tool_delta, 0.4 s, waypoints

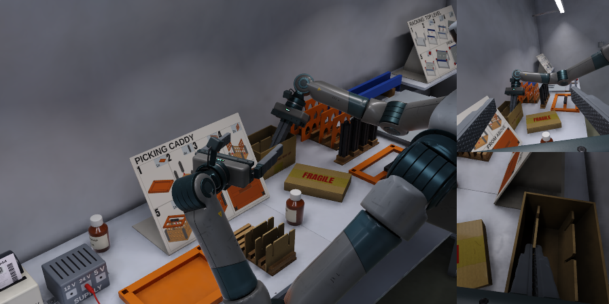R 135 906 1606, -45 79 -42, -69 0 72, 3. L 41 594 1086, 48 7 87, 88 -1 -48, 128. Base. Camera 985, -1 49 87, 100 3 0

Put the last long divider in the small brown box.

R499500503500500500515 L500500500500500500500 B500500500
